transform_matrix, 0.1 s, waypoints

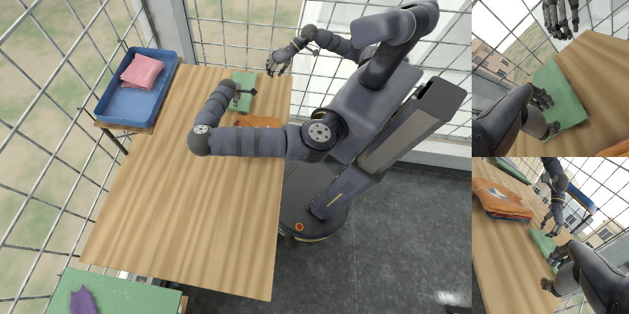R 456 -128 82, 10 24 -97, 38 89 26, 31, tips 15 24 124, 21 70 125, 4 70 125, -13 70 122, -28 72 109. L 509 93 40, 0 -1 -100, -54 84 0, 33, tips 15 -23 124, 21 -71 125, 4 -71 125, -13 -71 122, -28 -73 109. Base. Camera -18 641 934, 32 -32 -89, -73 -68 -2
right matrix: -0.922 0.375 0.098 0.456 0.387 0.889 0.243 -0.128 0.005 0.262 -0.965 0.082; gripper: 0.031; thumb: 0.015 0.024 0.124; index: 0.021 0.070 0.125; middle: 0.004 0.070 0.125; ring: -0.013 0.070 0.122; little: -0.028 0.072 0.109
left matrix: -0.839 -0.544 -0.003 0.509 -0.544 0.839 -0.008 0.093 0.007 -0.005 -1.000 0.040; gripper: 0.033; thumb: 0.015 -0.023 0.124; index: 0.021 -0.071 0.125; middle: 0.004 -0.071 0.125; ring: -0.013 -0.071 0.122; little: -0.028 -0.073 0.109
base: 0.000 0.000 0.000

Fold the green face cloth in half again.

right matrix: -0.922 0.376 0.095 0.455 0.388 0.889 0.243 -0.129 0.006 0.261 -0.965 0.082; ring: -0.012 0.069 0.121; little: -0.028 0.071 0.109
left matrix: -0.862 -0.507 0.001 0.509 -0.507 0.862 0.000 0.093 -0.001 -0.001 -1.000 0.026; thumb: 0.015 -0.022 0.124; index: 0.021 -0.070 0.125; little: -0.028 -0.074 0.109
